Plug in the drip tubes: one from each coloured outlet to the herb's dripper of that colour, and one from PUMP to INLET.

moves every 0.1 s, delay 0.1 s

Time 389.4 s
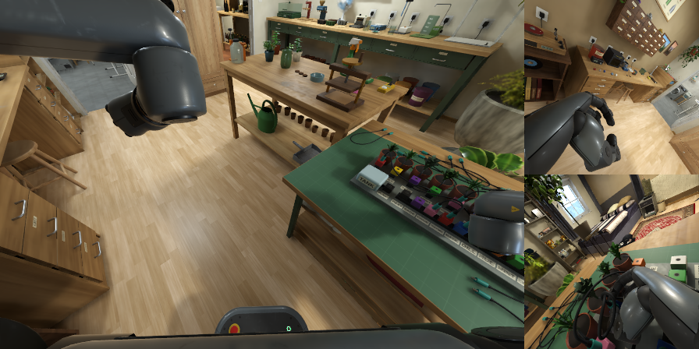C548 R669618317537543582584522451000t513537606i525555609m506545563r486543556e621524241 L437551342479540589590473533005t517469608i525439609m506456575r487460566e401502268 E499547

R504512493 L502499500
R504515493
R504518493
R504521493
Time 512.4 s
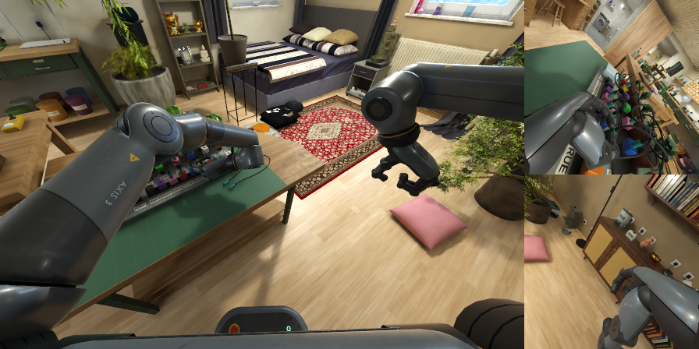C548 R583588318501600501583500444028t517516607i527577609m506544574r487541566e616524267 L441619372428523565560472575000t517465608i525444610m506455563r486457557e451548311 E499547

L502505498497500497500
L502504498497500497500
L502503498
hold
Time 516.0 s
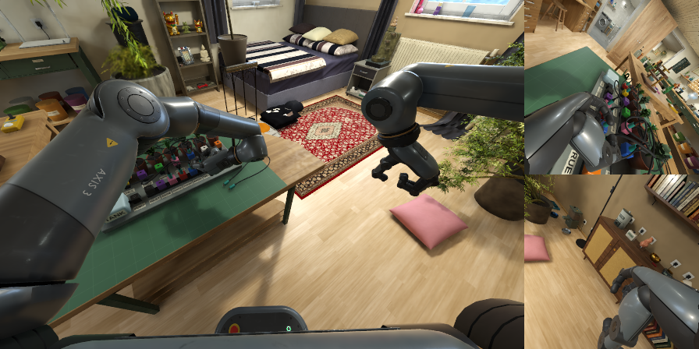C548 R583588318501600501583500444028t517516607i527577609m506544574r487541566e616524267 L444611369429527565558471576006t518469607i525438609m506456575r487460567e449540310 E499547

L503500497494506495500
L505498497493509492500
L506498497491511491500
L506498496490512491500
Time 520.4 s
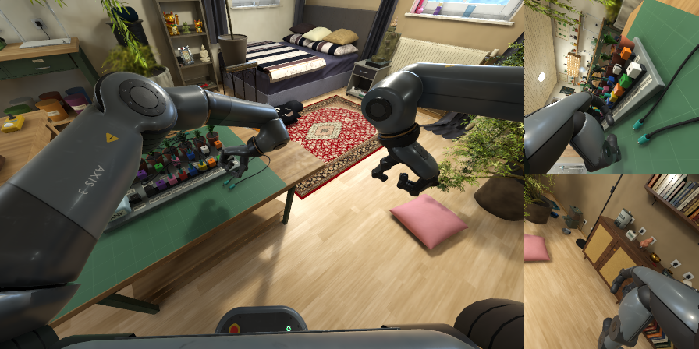C548 R583588318501600501583500444028t517516607i527577609m506544574r487541566e616524267 L471620353460582460584516448006t518469607i525439609m506456575r487460567e454538310 E499547

L503527493
L502527496
L501522499
L500515500500500499500
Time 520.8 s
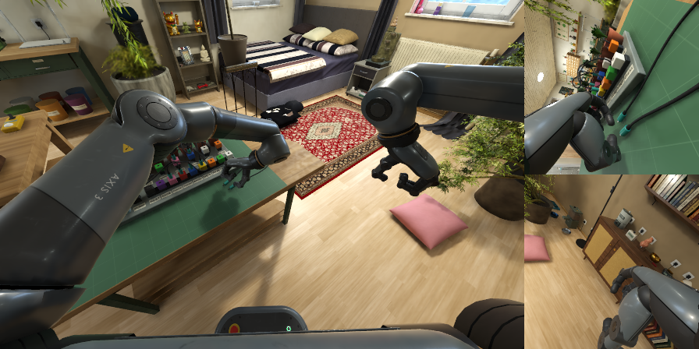C548 R583588318501600501583500444028t517516607i527577609m506544574r487541566e616524267 L472631351459582461584516448006t518469607i525439609m506456575r487460567e456545310 E499547

L498510501
L497509502
L498509502
L499509501
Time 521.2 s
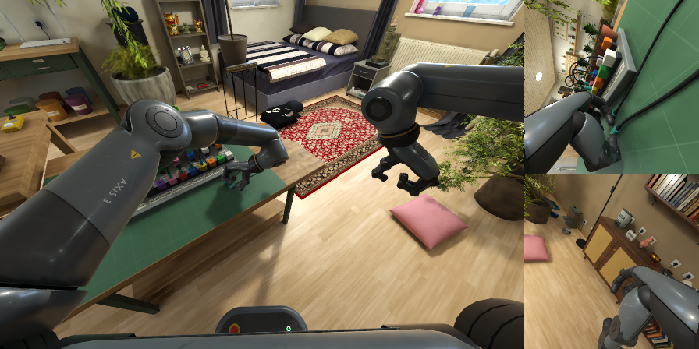C548 R583588318501600501583500444028t517516607i527577609m506544574r487541566e616524267 L472634352460583461584516448006t518469607i525439608m506456575r487460567e456547311 E499547

L500510500
Li500499501
Li500500502
Li500500502
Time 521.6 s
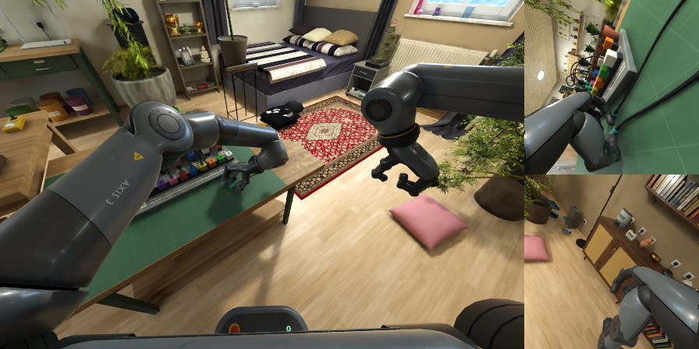C548 R583588318501600501583500444028t517516607i527577609m506544574r487541566e616524268 L471634353459583462584518449006t518469607i525438608m506456575r487460567e457548311 E499547

hold
L500507500
L500503500499501499500
L500500500500500500500
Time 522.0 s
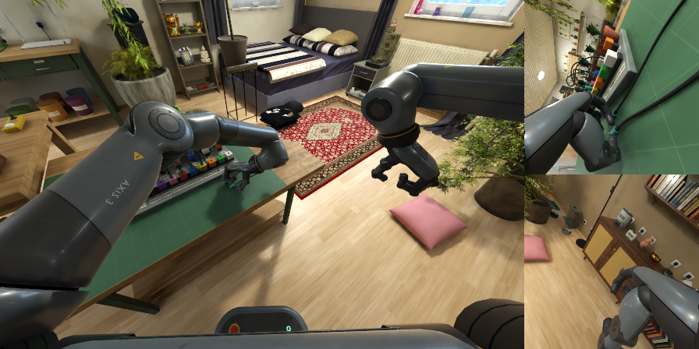C548 R583588318501600501583500444028t517516607i527577609m506544574r487541566e616524267 L472634352459583463584518448006t518469607i525438609m506456575r487460567e457547311 E499547

hold
L500500500
hold
hold
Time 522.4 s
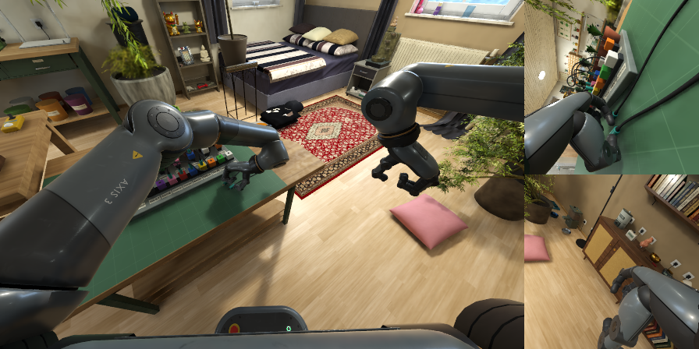C548 R583588318501600501583500444028t517516607i527577609m506544574r487541566e616524267 L472634352459583463584518449006t518469607i525438610m506456575r487460567e457547310 E499547

hold
L500496500
L500492500i500501500
L501490500498499500500i500500499
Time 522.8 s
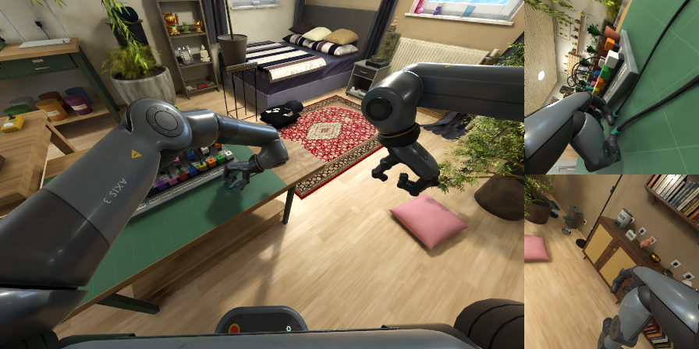C548 R583588318501600501583500444028t517516607i527577609m506544574r487541566e616524267 L472632352459583463584518449006t518469607i525438610m506456575r487460567e456546310 E499547

L501492499496497500500
L500500499
L500508500499499500500
L498510502
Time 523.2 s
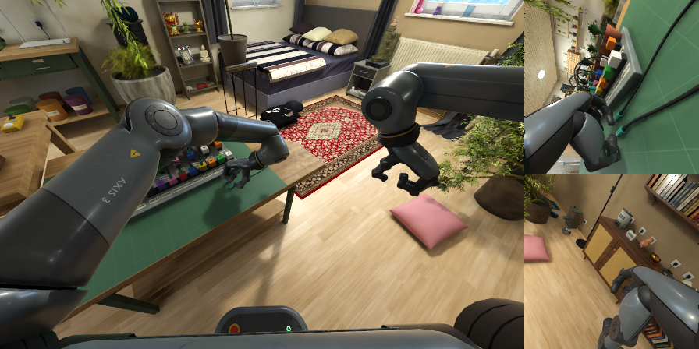C548 R583588318501600501583500444028t517516607i527577609m506544574r487541566e616524267 L472632352460582458585516450006t518469607i525438609m506456575r487460567e457547310 E499547

L497510502
L498509502
L499509501
hold
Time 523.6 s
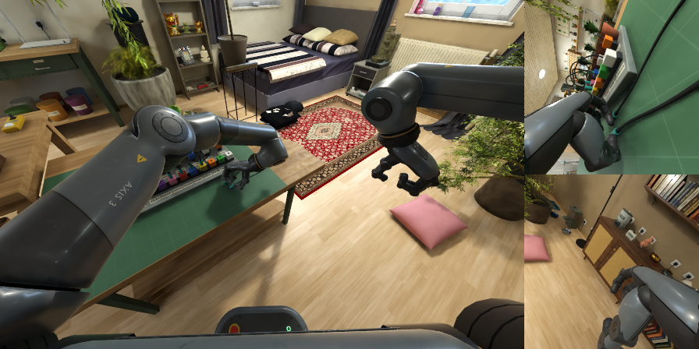C548 R583588318501600501583500444028t517516607i527577609m506544574r487541566e616524268 L471634353460582459585517451005t518469607i525439607m506456575r487460567e457550311 E499547

L499509501i500499502
hold
Li500497503
hold
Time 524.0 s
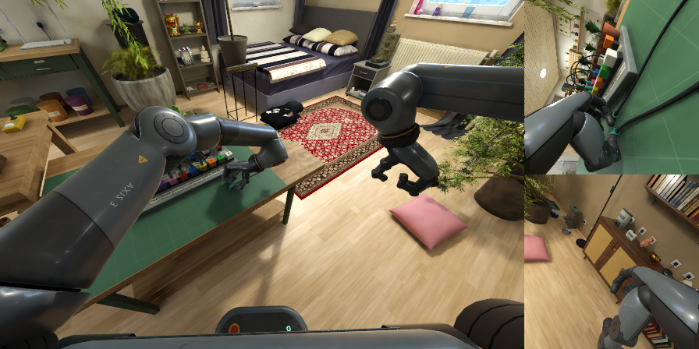C548 R583588318501600501583500444028t517516607i527577609m506544574r487541566e616524268 L471634353459582460585518451004t518469607i525441607m506456575r487460567e458550311 E499547

L500507500i500496503
L500503500499500499500i500496503
L499500501500500500500i500496503
L499500501i500497503
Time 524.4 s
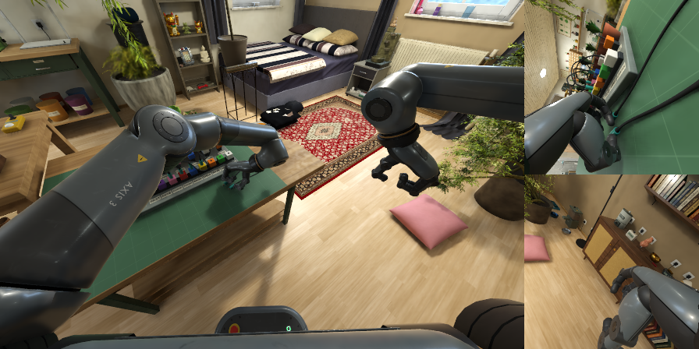C548 R583588318501600501583500444028t517516607i527577609m506544574r487541566e616524267 L471634353459582460585519451006t518469607i525438610m506456575r487460567e458549310 E499547

hold
hold
Li500499500
Li500500499
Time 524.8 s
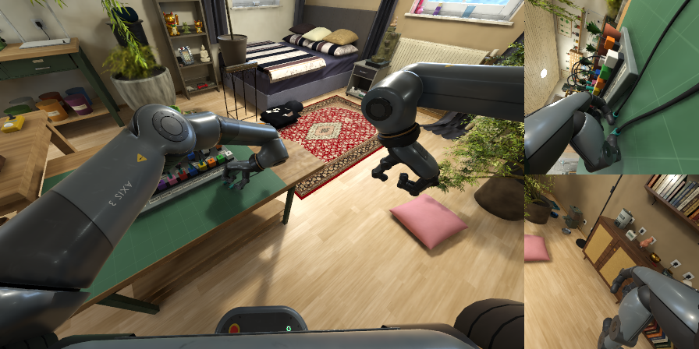C548 R583588318501600501583500444028t517516607i527577609m506544574r487541566e616524267 L471634353459582460585519451007t518469607i525437611m506456575r487460567e458549310 E499547

hold
Li500501499
hold
hold
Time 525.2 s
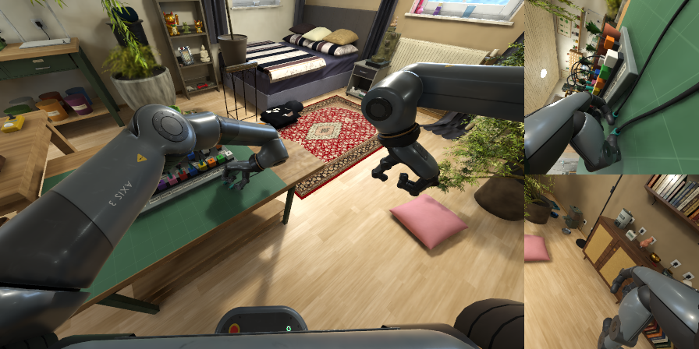C548 R583588318501600501583500444028t517516607i527577609m506544574r487541566e616524267 L471634353459582460585518451006t518469607i525438609m506456575r487460567e458549310 E499547

hold
L500496500
L500492500
L500490500498499500500i500501499
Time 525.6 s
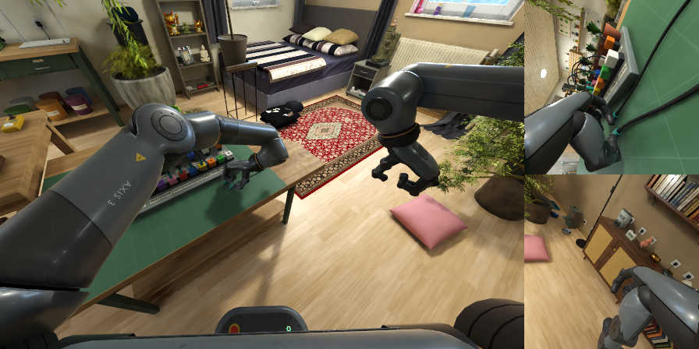C548 R583588318501600501583500444028t517516607i527577609m506544574r487541566e616524267 L471632353459582460585518451006t518469607i525438609m506456575r487460567e457548310 E499547

L500492499496498500500
L500500499
L500508500
L498511501
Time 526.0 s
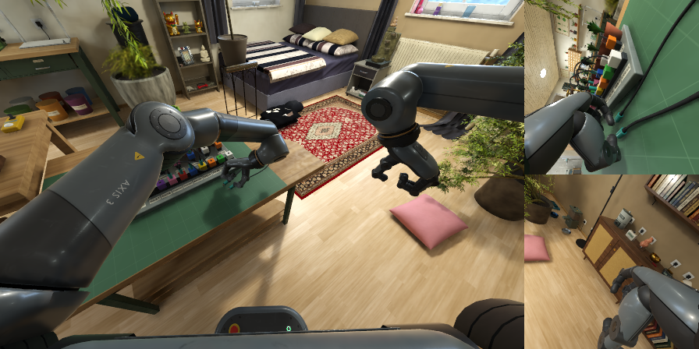C548 R583588318501600501583500444028t517516607i527577609m506544574r487541566e616524267 L471632352460581456586517452006t518469607i525439608m506456575r487460567e458549310 E499547

L497510502
L498509502
L499510501i500499501
hold
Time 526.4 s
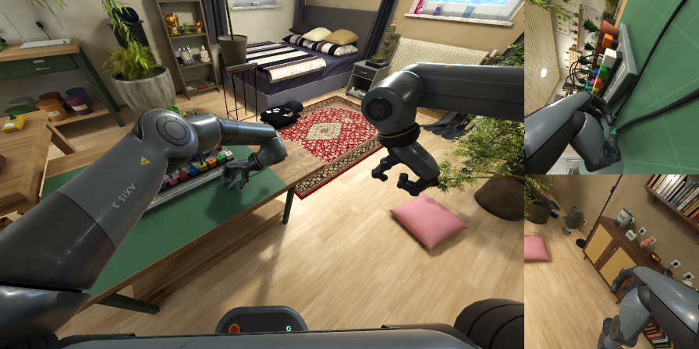C548 R583588318501600501583500444028t517516607i527577609m506544574r487541566e616524268 L471634354460581457586518452005t518469607i525440607m506456575r487460567e458551311 E499547

L499509500i500498503
Li500497503
hold
Li500496504
L500504502
L501501503i500496504
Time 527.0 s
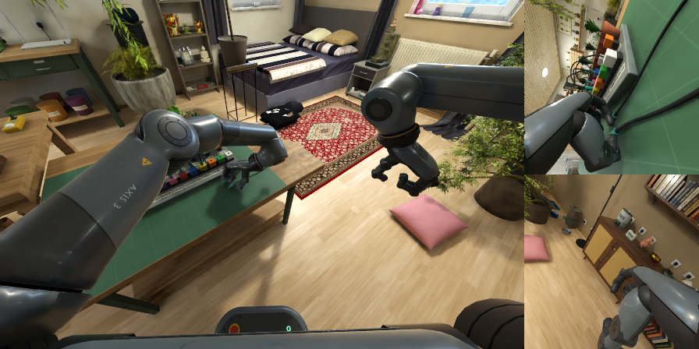C548 R583588318501600501583500444028t517516607i527577609m506544574r487541566e616524268 L471634354459581458586519453005t518469607i525440608m506456575r487460567e458551311 E499547

L500501503
hold
hold
L500501499
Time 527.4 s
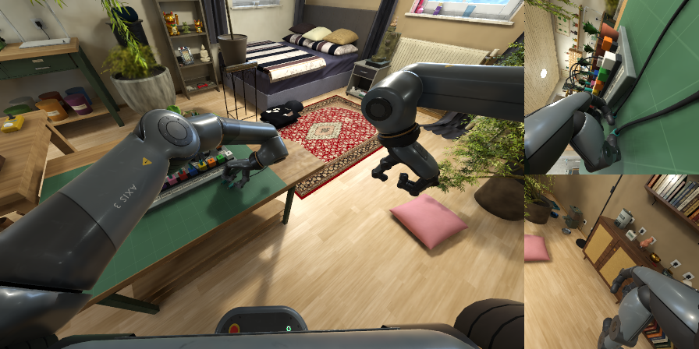C548 R583588318501600501583500444028t517516607i527577609m506544574r487541566e616524267 L471634354460581457586517452006t518469607i525437611m506456575r487460567e459551310 E499547

Li500499500
Lt500496500i500506499
Lt500495500i500507498
Li500507498
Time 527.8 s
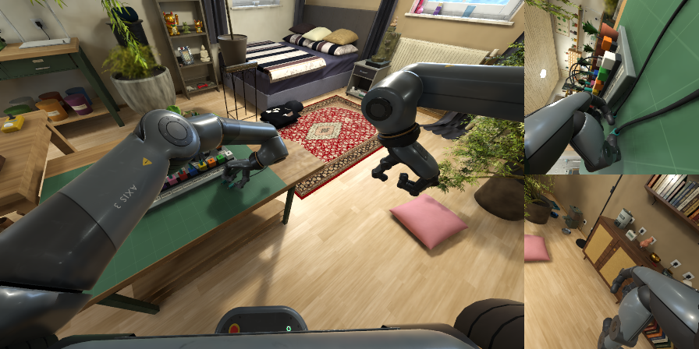C548 R583588318501600501583500444028t517516607i527577609m506544574r487541566e616524267 L471634354460581457586517452003t518467607i525439610m506456575r487460567e459551310 E499547

Li500506499
L499501500499500500500t500503500i500501500
Lt501496497i500506496m500500499r500500499
Lt502489494i499510493m500500497r500500497
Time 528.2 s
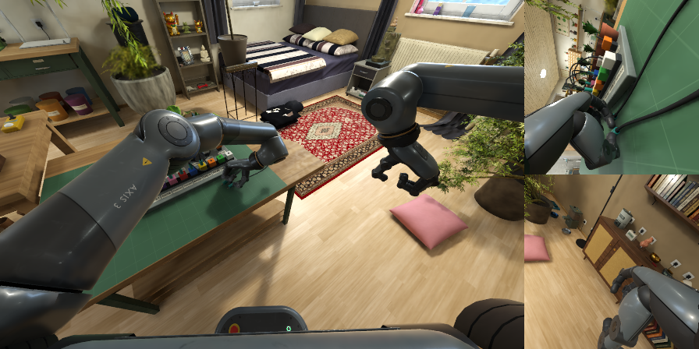C548 R583588318501600501583500444028t517516607i527577609m506544574r487541566e616524267 L471634354460580456586517452000t517467607i525445609m506456575r487460567e459551310 E499547

Lt502485492i499513491
Li499512493m500500497r500500497
Lt503489495i499510495m500500497r500500497
Lt503490496m500500497r500500497
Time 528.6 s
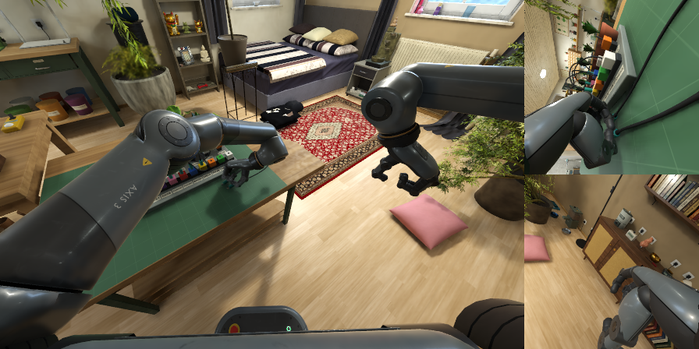C548 R583588318501600501583500444028t517516607i527577609m506544574r487541566e616524267 L471634354460580456586517452000t517460604i524450605m506456571r487460563e459551310 E499547

Lt501502504i500499504m500500504r500500504
Lt501499503i500499503
hold
L500501500t501500501i500499501m500500502
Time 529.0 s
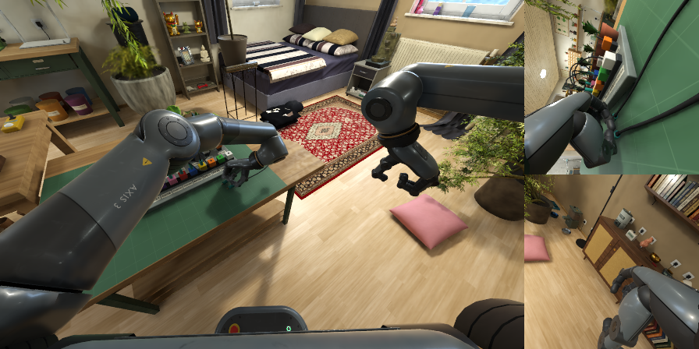C548 R583588318501600501583500444028t517516607i527577609m506544574r487541566e616524267 L471633354460580456586517452000t516460606i524450608m506456574r487460566e459551310 E499547

Lt502498499i500503498m500500499r500500499
Lt502497499i500505498m500500498r500499498
Lt502497499m500500497r500500497
L500500500t502496498i499506497m500500497r500500497
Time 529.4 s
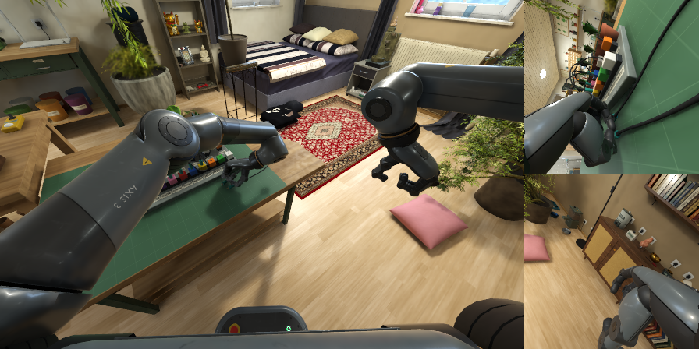C548 R583588318501600501583500444028t517516607i527577609m506544574r487541566e616524267 L471633354460580456586517452000t516460607i524449609m506456573r487459565e459551310 E499547

Lt502495498m500500497r500500498
Lt503494497i500507496r500499498
Lt503493497m500500498
L500500500i500508495
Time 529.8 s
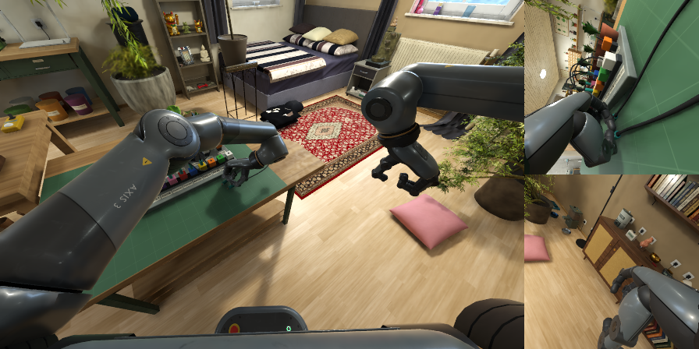C548 R583588318501600501583500444028t517516607i527577609m506544574r487541566e616524267 L471633354460580456586517452000t516460607i524450609m506456570r487459562e459551310 E499547

Lt503492496r500500499
Lt503492496m500500499
Lt502495497i500505496r500500499
Lt502497498i500503497
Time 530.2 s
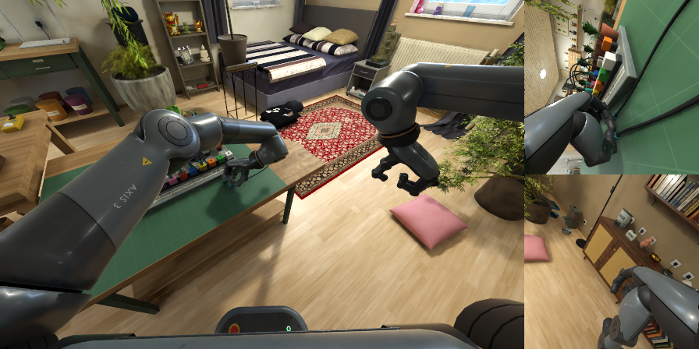C548 R583588318501600501583500444028t517516607i527577609m506544574r487541566e616524267 L471633354460580456586517452000t516459607i524451608m506456568r487459561e459551310 E499547

Lt501500499i500499499m500500501r500500501
Lt501507501i501491501m500500504r500501504
Lt500512501i501485501m500500506r500501505
Lt500512501m500500505r500501505
